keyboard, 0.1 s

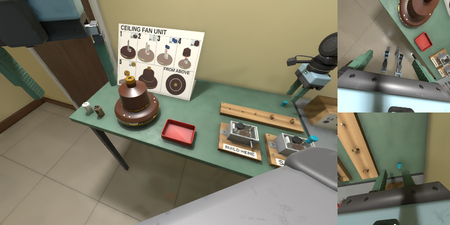R 538 363 417, 0 100 -1, 29 1 96, 38. L -161 130 181, 0 100 0, 95 0 30, 110. Base. Camera 441, 0 75 66, 100 0 0

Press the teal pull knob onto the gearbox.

R> d4 f7 w2
